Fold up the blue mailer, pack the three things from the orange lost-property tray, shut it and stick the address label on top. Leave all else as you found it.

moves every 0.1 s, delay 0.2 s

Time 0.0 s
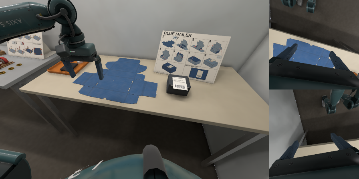C542 R610566269500600500401500514110e628520196 L454563336500600500401500514110e393520294

hold
R500497500 L500498500
R500491500e500491500 L500491500e500491500
R500483500e500482500 L500482500e500482500
R500476500e500477500 L500475500e500476500
R500474500e500478501 L500474500e501477500
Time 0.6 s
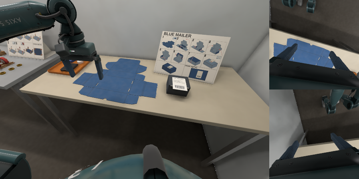C542 R610565269500600500401500514110e628520196 L454562336500600500401500514110e393519294

R500477500e500480501 L500477500e501479500
R500479500e500481500 L500480500e500480500
R500481500e500481500 L500481500e500481500
R500481500e500481500 L500481500e500481500
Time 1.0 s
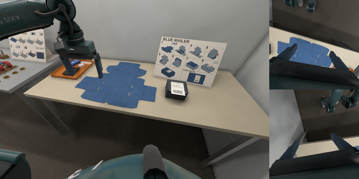C542 R610564269500600501401500514110e628521197 L454561336500600500401500514110e393520294

R500484500e500481500 L500484500e500482500
R500490500e500483499 L500490500e499485500
hold
hold
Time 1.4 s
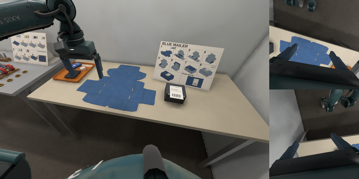C542 R610564269500600500401499514110e629521197 L454561336500600500401500514110e393520294

hold
hold
hold
B501501500
B503504499
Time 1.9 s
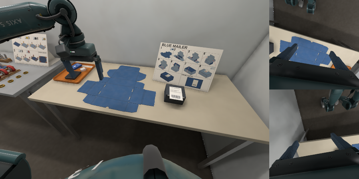C542 R610566269500600500401500514110e628520197 L454563336501600500401500514110e393519294

B506509498
B509514497
B513519496
B516523495
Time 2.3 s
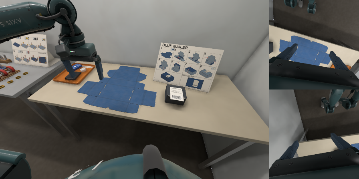C542 R610566269499600501401499514110e628520197 L454562336500600501401500514110e393519294

B518527494
B520530494
B522532493
B523534492
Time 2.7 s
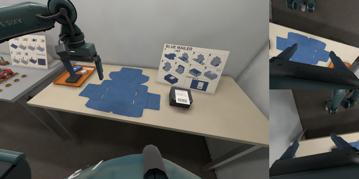C542 R610566269500600501401499514110e628520197 L454563336500600500401500514110e393519294

B525536492
B526538492
B526539492
B526539491
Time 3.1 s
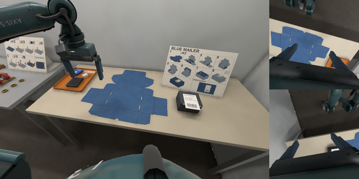C542 R610566269500600501401500514110e628520197 L454562336500600500401500514110e393519294

B526539491
B526538492
B525536493
B523533493
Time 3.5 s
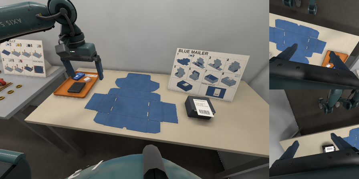C542 R610566269500600500401500514110e630520195 L454563336500600500401500514110e394519292

B521531493
B519528494
B517525494
B514520495
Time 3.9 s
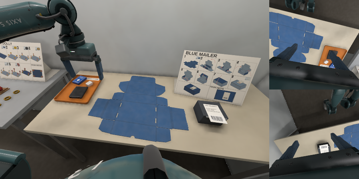C542 R610566269500600500401500514110e629520197 L454563336501600500401500514110e393519294

B511516496
B508512498
B505507499
hold
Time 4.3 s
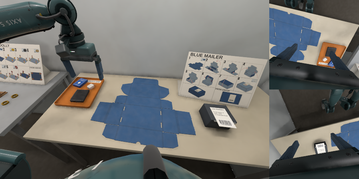C542 R610566269500600500401500514110e628520196 L454563336501600500401500514110e393519294

hold
hold
hold
hold
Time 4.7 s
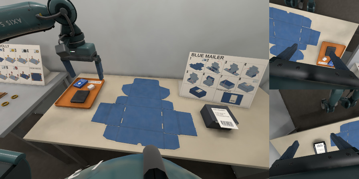C542 R610566269500600500401500514110e628520197 L454562336500600500401500514110e393519294

hold
R498502500500501502500 L501501500500498500500
R487509504498504510500 L502506503501489500500
R474517509497508520500 L504512505503479500500
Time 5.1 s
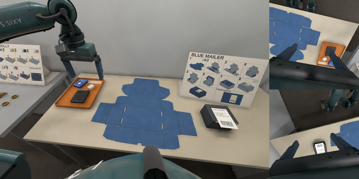C542 R610566269499600500401499514110e628520197 L454563336501600500401500513110e393519294

R466519513495511525500 L505515507504473500500
R464517516494513526500 L506517506504470500500
R462513520493515527500 L506519506505467499500
R461511525492518528500 L506522506505464499500e503500503
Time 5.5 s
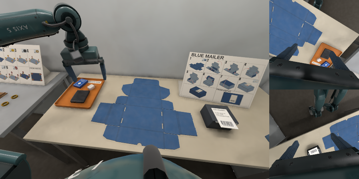C542 R597573274467594497409469529110e632525203 L456568338500600505403501478110e394521296

R459508531489522528500 L506525504506460498500
R459507537485525528500 L505528501506456497495
R459506544481527527500 L504533497506453496500
R460506550477529525495 L503536493506451496500
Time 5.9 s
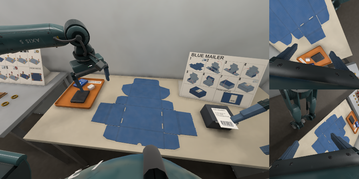C542 R580577287432573499441446560110e636535214 L458579340497599512430507429110e395522297

R460507556473531523500 L503538486504450496500
R460508560468533522500 L503537479503449495500e501510504
R458510561464533520500 L504534475501449494500e501508503
R456511559460532519500e485531545 L506530472499449492500
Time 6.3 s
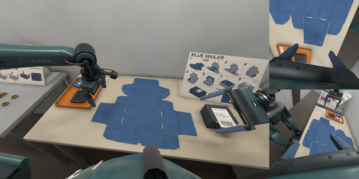C542 R563581310412547511493465593105e635554232 L460594334493599515495514401105e395527299

R453511553457530517500 L510525473498451492500
R450510544455527514500 L512519475497454492500
R448509528456521510500 L514515478496458492500
R449508512458516506500 L514512481496461493500
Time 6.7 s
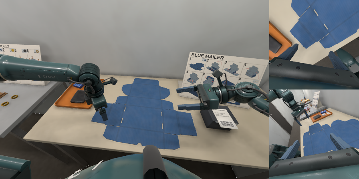C542 R544586332410535524535528589105e628565251 L463605323496600508561509421105e396531300

R453509496461511500500 L513508484496465494500
R460512483464508494500 L513506486496469495500
R470516472467506487500 L513505488496472495500e504503503
R482521465470505482500 L512504489496475495500
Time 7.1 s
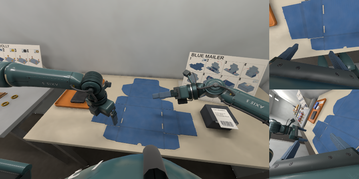C542 R524590332413546517548571552105e622562266 L469609316503600502592498462105e397535301

R497526463473507476500 L507502494497484497500
R511529463477509472500e494468515
R524528467483510469500 L500500500
R533525471488511469500
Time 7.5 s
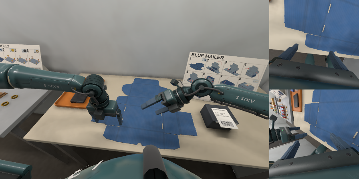C542 R521600317434575502574565518105e619550274 L472610314507600499599493485105e398536302

R539520476492513470500
R542516481495513472500
R544511485498513474500
R542507488500512476500
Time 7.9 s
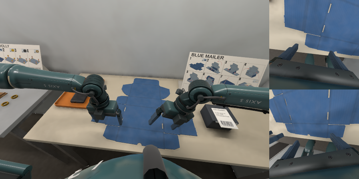C542 R536609307471596499596529497105e619541275 L472610314507600499599493485105e397536302

R527503492501508485500
R510501497
hold
R499500500499500500500
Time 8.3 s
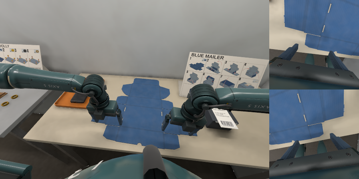C542 R548610303493600502599507485105e620538274 L472610314507600499599493485105e397536302

R499500500
hold
R499503500 L501502500
R497517501 L502515500
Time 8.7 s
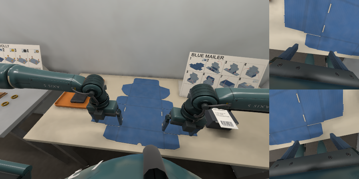C542 R548611303493600501599507485105e620538274 L472610314507600499599493485105e397536302

R496532503e493512510 L503531501
R496543505 L503542501
R495545505 L503544500501500500500
R497536502500500500500 L502534500e510514506
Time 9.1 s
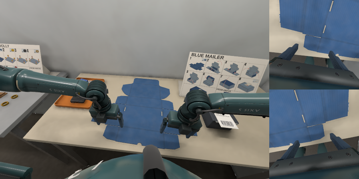C542 R547621304493600501599507485105e617542277 L473620314507600498599493485105e400541304

R499523500 L501523500
R500513500 L500513500
R500509500 L500509499
L500504500
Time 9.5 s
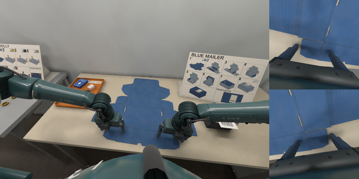C542 R546633305493600501599507485105e614549280 L474632314507600499599493485105e403546306

hold
R500504500
hold
L501502500
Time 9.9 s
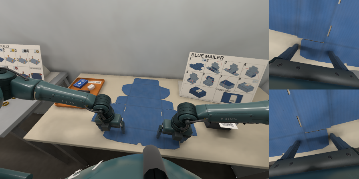C542 R546634305495600501599505485105e614549280 L474633314506600500599494485105e403547306

R496504501 L504502500
R493504501 L508503499
R489503502 L511503499
R487502502 L513501498
R489497501 L510496499
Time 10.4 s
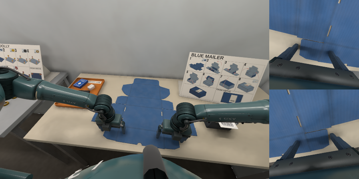C542 R545634305497600501599503484106e612549282 L475633314504600500599496485106e405547308

R491489501 L508489499
R488478502 L511478498
R484470502501499504486 L516470497500500496486
R476467503501499506500 L524467496499500494500
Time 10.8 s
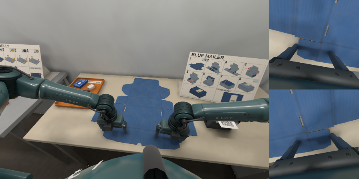C542 R544633305497600500599503484107e612549282 L476631314504600500599496485107e406547308

R468468504501499509473e493488507 L532469495498501491471e509487505
R463478505502499514500e496495504 L537479494497501487500
R464491505502500518469 L536491494497501483469
R468505505502500520500 L532504495497500480500
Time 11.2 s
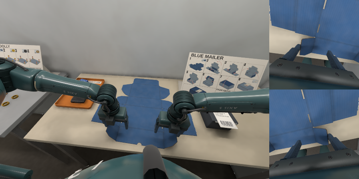C542 R536617307493600501599507485081e609542286 L484616313507600500599493485081e409540311

R473515504502500521478 L527514495496500479478
R483523503503500519500 L517523497496500480500
R491525501503500517494 L509526499497500483493
R498525500502500514500 L501526500499500486500
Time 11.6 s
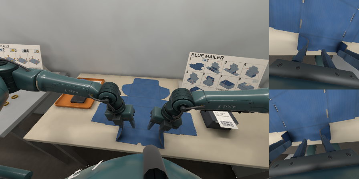C542 R524619308468595505593532485044e612550282 L496618310532595495594468486045e406547308

R503524499501500511500 L497525500499500489500
R504516500501500507500 L496517500499500494500
hold
L499503500500500500500
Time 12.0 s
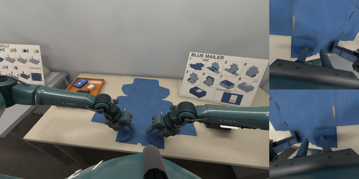C542 R523629308452587507586549487040e616557275 L496628311549587493586451487040e400555303

R502501500501500497500 L498502500502500502500
R508492497508501487500 L491493500511499510500
R517482496517502476497 L482482501522498518497
R520481497522503475500e492484513 L479480502528497518500e505487506
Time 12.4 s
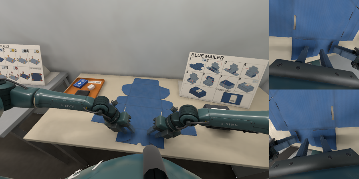C542 R524629308451587508586550488039e616558275 L496628311549587494586450486040e400555303

R521490498521505478500 L480489503527496514500e506498505
R519497498518506482500 L482497504523495511500e508505505
R518499499515506485486 L483499505519495510486
R517502503511506486500 L485502508515494510500
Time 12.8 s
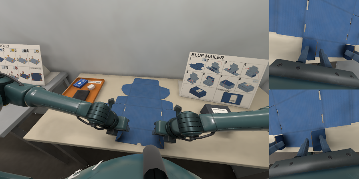C542 R532623306485592537598519492036e613553281 L487622311526592531596480478037e402551305

R516505509507506487500 L488504512511494510500
R510505508504504491500 L493504511507495508500
R504502504502502496500 L497502506
R501500500
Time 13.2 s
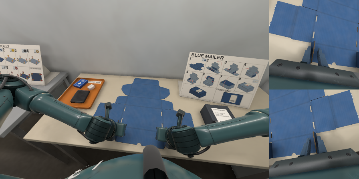C542 R538624308504587550599503487022e609555283 L482623314512586549598496483023e406554307

hold
hold
R500501500499500500478 L500500500500500500478
L499500500
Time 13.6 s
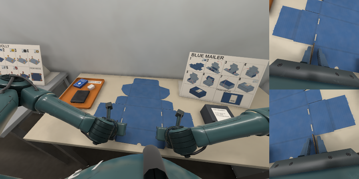C542 R540624309508586551599500485022e608556284 L481623316508585551599500485023e408555308

R499500499 L498500499
R499500498 L498501499
L498501500499500500500
R500500500497499500500 L499500501497500501500
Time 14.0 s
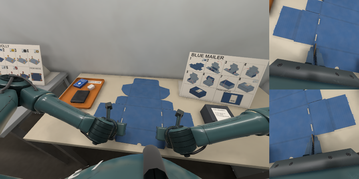C542 R539624308508586550599500485003e607556284 L480623316508585551599500485003e408555308

R501499505485499501500 L499499506485500503500e493498496
R502497510473500503500 L500497511472500505500e493499496
R503497511469500504500 L501498513468499505500
R503498511471500504500 L501499511470499505500
